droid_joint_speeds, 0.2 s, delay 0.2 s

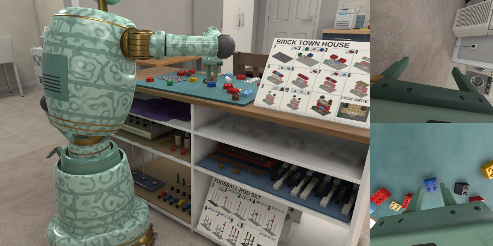R joints 103 50 -83 96 126 -116 -76, 571 -273 831, -1 -1 -100, 34 94 -1, 43. L joints -15 0 3 63 114 81 17, 18 392 361, -43 63 -64, -4 70 72, 110. Torso joints 162. Base. Camera -659 -1044 1148, 74 57 -36, 61 -79 -1

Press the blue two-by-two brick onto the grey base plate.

[-0.01, 0.00, 0.00, -0.01, -0.01, 0.01, -0.01, 0.61, 0.00, 0.00, 0.00, 0.00, 0.00, 0.00, 0.00, 0.00, 0.000, 0.000, 0.000, 0.00]
